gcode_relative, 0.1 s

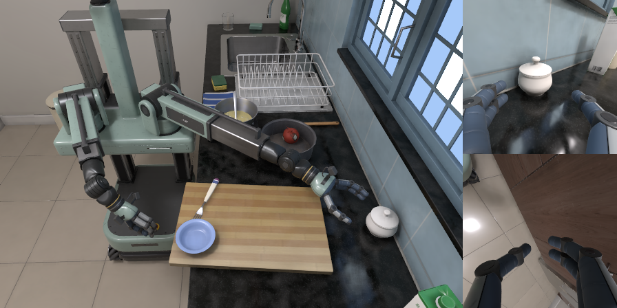R 527 151 712, 20 57 -80, 29 75 60, 27, tips 0 -23 145, 12 21 147, -12 21 147. L 577 831 899, 63 75 -23, 77 -64 0, 103, tips 0 60 146, 12 -61 147, -12 -60 147. Camera 1162 439 1689, -73 2 -69, 3 100 -1

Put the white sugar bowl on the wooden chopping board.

T1 G91 G1 X0.0 Y0.0 Z0.0 A0.0 B0.0 C0.0 S27.0
T2 G91 G1 X2.5 Y7.9 Z1.5 A-0.4 B0.4 C0.6 S101.3
T2 M100 (thumb) 0.0 -2.7 -0.7
